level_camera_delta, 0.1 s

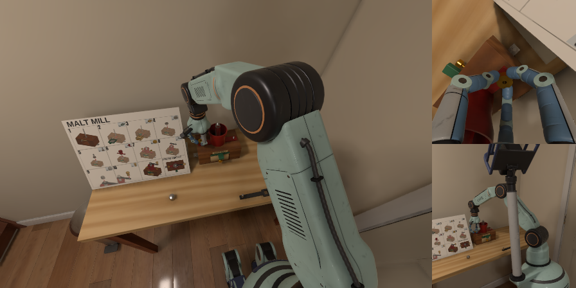R -68 553 472, 1 100 0, -43 0 90, 18, tips 0 -16 145, 18 3 145, -11 13 145. Base. Camera 1458, 0 77 63, 100 0 0

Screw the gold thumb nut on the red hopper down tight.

R500500501500499500485t500513493i475501488m515481487 B500500500
